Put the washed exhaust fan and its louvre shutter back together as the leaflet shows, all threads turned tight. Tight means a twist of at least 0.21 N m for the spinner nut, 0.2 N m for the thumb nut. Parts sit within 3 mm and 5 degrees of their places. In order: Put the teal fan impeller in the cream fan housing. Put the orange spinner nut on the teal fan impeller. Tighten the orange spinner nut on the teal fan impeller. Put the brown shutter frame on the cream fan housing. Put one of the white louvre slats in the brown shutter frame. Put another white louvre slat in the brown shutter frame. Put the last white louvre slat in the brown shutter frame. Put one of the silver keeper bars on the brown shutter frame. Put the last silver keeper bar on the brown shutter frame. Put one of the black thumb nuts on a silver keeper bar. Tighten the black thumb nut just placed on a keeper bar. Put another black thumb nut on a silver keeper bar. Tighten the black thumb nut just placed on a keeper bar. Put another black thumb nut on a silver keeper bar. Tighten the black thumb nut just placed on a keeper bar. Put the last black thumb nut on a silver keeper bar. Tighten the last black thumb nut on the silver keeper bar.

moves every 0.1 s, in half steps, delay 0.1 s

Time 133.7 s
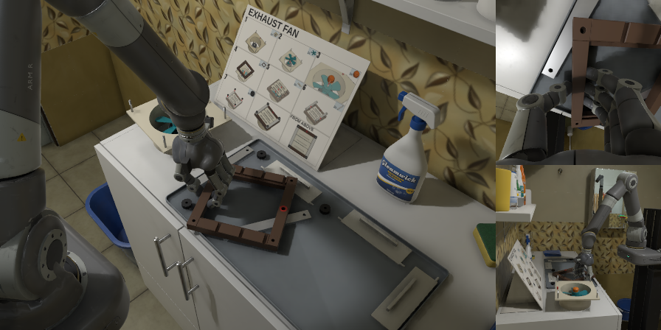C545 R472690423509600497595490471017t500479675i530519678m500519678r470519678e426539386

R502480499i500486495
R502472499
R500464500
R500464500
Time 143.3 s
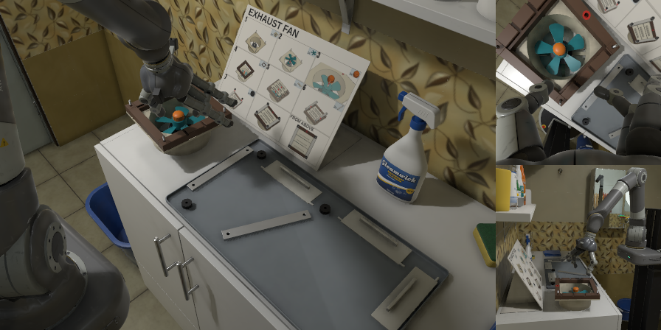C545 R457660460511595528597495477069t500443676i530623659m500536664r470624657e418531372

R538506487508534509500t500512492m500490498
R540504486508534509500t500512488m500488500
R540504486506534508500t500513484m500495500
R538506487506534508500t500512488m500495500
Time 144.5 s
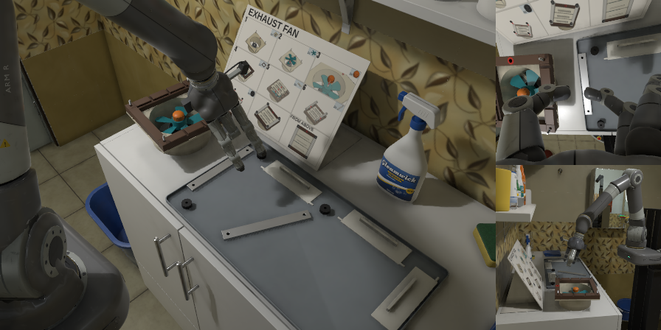C545 R485665451516594530547519414020t500476658i530623659m500520660r470624657e423533377

R540510489502534509500t500502498i500499500m500494497r500496504
R540510489502534509500t500500499i500502498m500498499r500501500
R540510486500534510500t500503499i500501499m500496499r500497503
R538510487500534513500t500502501i500505496m500503502r500501499
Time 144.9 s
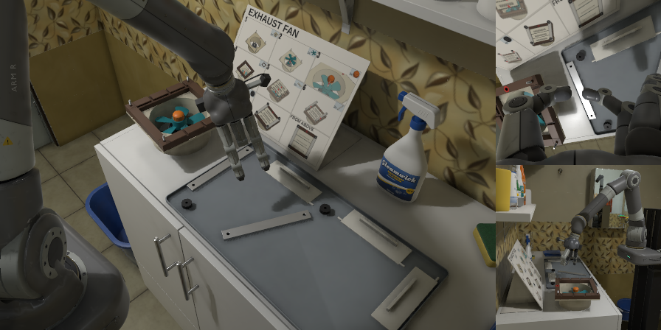C545 R493667448516595526522522405016t500477657i530620661m500516659r470624658e425536382

R540510489499534511500r500501499
R540510489499534511500i500504496
R538510490499532511500r500504497
R538512487496532511500i500501499m500501500
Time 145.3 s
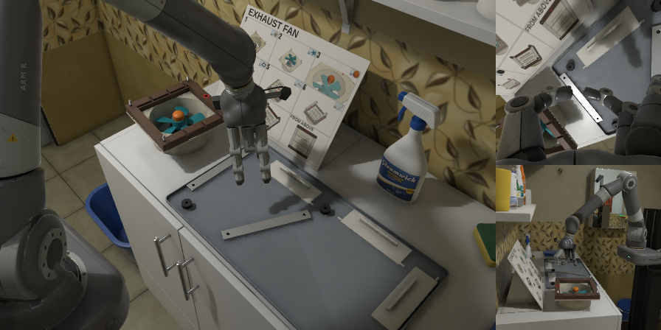C545 R502669445513597521494522403017t500479658i530624657m500519660r470623659e428540388

R538514487494534512500r500502498
R538512490494534512500
R538512490493532511500
R538514490492532512500
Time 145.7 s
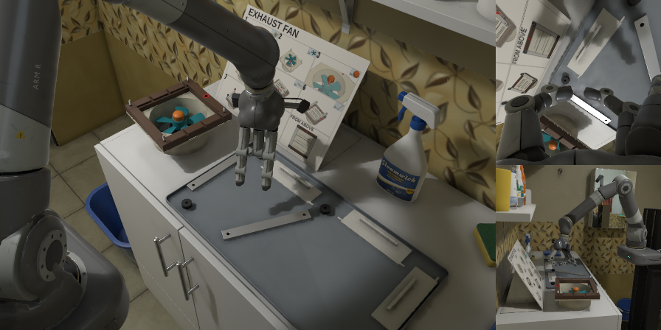C545 R510672443509599514467516407017t500479658i530625657m500519660r470625657e432547396

R538514490492532512500
R537514488490532510500
R537516488489532512500
R536520491489532512500
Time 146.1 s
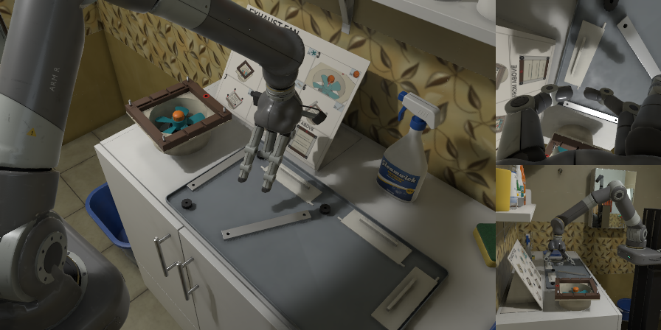C545 R518675440502600505444505417017t500479658i530625657m500519660r470625657e438556404

R534524491489528509500
R529528492491526508500
R525530493492520506500
R517534496494512505500
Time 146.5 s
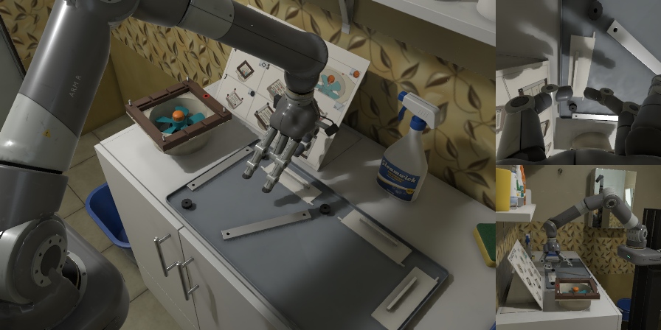C545 R524680438496600498430496429017t500479658i530625657m500519660r470625657e443565409

R509526498497506503500
hold
R499500498
hold
